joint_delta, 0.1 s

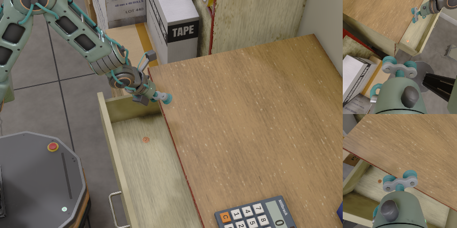R joints 151 -4 -8 127 -11 12 130, 545 -258 58, 60 3 -80, 61 -67 42, 40. L joints 145 31 57 113 30 -30 116, 494 47 217, 20 -55 -81, -96 -28 -4, 40. Torso joints 604. Camera 298 -1190 1254, 17 58 -80, 96 -28 1

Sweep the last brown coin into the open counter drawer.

R580487491526488443503500 L501500500500500499500500 T499
